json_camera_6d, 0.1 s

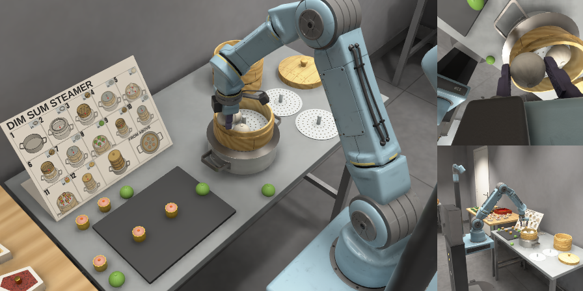R 26 -59 1325, -1 71 71, -27 -68 68, 51. Base. Camera 1085, 1 -71 -70
{"arm": {"position": [0.026, -0.059, 1.325], "rotation": [-0.964, 0.181, -0.196, -0.267, -0.682, 0.681], "gripper": 0.051}, "base": [0.000, 0.000, 0.000]}

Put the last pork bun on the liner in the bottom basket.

{"arm": {"position": [0.068, -0.087, 1.345], "rotation": [-0.964, 0.183, -0.194, -0.266, -0.685, 0.678], "gripper": 0.051}, "base": [0.000, 0.000, 0.000]}
